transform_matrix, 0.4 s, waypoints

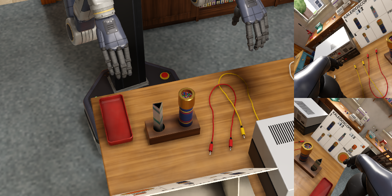R 463 -175 310, 0 0 -100, 100 0 0, 96, tips 15 -12 123, 21 106 124, 4 106 125, -13 107 122, -28 104 102. L 491 214 277, 0 0 -100, -100 0 0, 96, tips 15 12 123, 21 -106 124, 4 -106 125, -13 -107 122, -28 -104 102. Base. Camera 1371 -408 1311, -58 20 -79, 37 93 -4
right matrix: -0.001 1.000 -0.003 0.463 1.000 0.001 0.004 -0.175 0.004 -0.003 -1.000 0.310; gripper: 0.096; thumb: 0.015 -0.012 0.123; index: 0.021 0.106 0.124; middle: 0.004 0.106 0.125; ring: -0.013 0.107 0.122; little: -0.028 0.104 0.102
left matrix: 0.000 -1.000 -0.002 0.491 -1.000 0.000 0.004 0.214 -0.004 0.002 -1.000 0.277; gripper: 0.096; thumb: 0.015 0.012 0.123; index: 0.021 -0.106 0.124; middle: 0.004 -0.106 0.125; ring: -0.013 -0.107 0.122; little: -0.028 -0.104 0.102
base: 0.000 0.000 0.000

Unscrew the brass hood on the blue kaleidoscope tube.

right matrix: -0.001 1.000 -0.001 0.463 1.000 0.001 -0.001 -0.171 -0.001 -0.001 -1.000 0.310
left matrix: 0.000 -1.000 -0.001 0.490 -1.000 0.000 0.000 0.219 0.000 0.001 -1.000 0.277
base: 0.002 0.081 -0.136
